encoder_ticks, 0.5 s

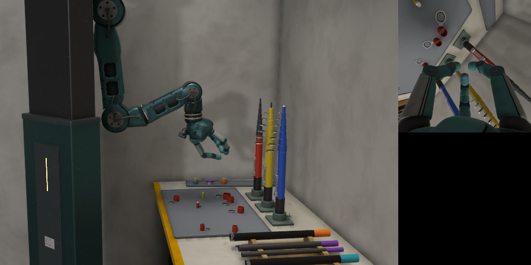R joints 47 -3 120 1 -113 -15, 357 -256 179, 59 -38 -71, 61 -37 70, 18, tips 0 -18 152, 15 9 152, -15 9 152. Torso joints 734. Base. Camera -1062 -1232 548, 79 59 -17, 61 -80 1
2581,2017,3410,2058,768,1883,18,0,-18,152,15,9,152,-15,9,152,734,0,0,2048

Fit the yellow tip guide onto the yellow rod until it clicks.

2433,2075,3237,1761,766,1414,18,0,-18,152,15,8,152,-16,8,152,734,0,0,2048
